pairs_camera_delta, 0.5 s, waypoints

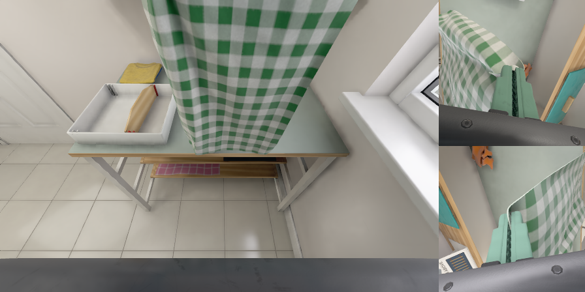R 175 -245 184, -1 0 100, 0 100 0, 2. L -119 -241 187, 1 -1 100, 1 -100 -1, 3. Base. Head 0 52. Camera 1278, 0 -61 -79

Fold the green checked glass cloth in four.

R: position x=+0 y=+2 z=+2 grip=-2 | L: position x=+0 y=+2 z=+3 grip=+2 | base forward=+0 left=+0 turn_left=+0.0
